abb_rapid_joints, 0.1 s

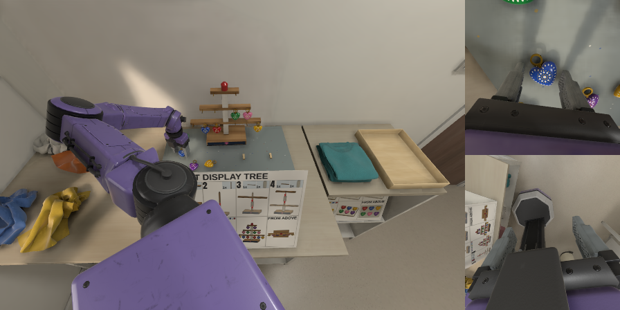R joints 170 35 35 119 -8 -91 72, 385 -177 391, 0 0 -100, 0 -100 0, 94. L joints 73 117 68 93 81 62 -12, 187 669 28, 0 0 -100, 54 -84 0, 57. Torso joints 799. Base. Head 57 52. Camera 91 64 709, 34 52 -78, 84 -54 0
T_ROB_R: MoveAbsJ [169.8,35.0,34.9,118.6,-8.3,-91.5,71.9], vmax, fine, tool0;
T_ROB_R: g_MoveTo 94.0;
T_ROB_L: MoveAbsJ [72.6,117.0,68.3,92.9,81.1,61.8,-12.2], vmax, fine, tool0;
T_ROB_L: g_MoveTo 56.5;
Set_torso [799.2];
Set_base [0.0,0.0,0.0];
Set_head [57.3,51.5];

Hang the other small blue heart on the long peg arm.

T_ROB_L: MoveAbsJ [72.9,116.7,67.6,92.6,81.2,61.1,-12.1], vmax, fine, tool0;
